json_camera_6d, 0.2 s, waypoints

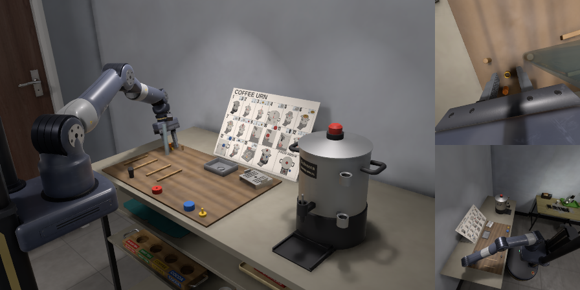R -204 7 1752, 24 95 19, -71 30 -63, 39. Base. Camera 1460, -6 -92 -38
{"arm": {"position": [-0.204, 0.007, 1.752], "rotation": [0.660, -0.018, -0.751, -0.713, 0.303, -0.633], "gripper": 0.039}, "base": [0.000, 0.000, 0.000]}

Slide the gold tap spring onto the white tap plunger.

{"arm": {"position": [-0.204, 0.007, 1.752], "rotation": [0.660, -0.018, -0.751, -0.713, 0.303, -0.633], "gripper": 0.034}, "base": [0.000, 0.000, 0.000]}
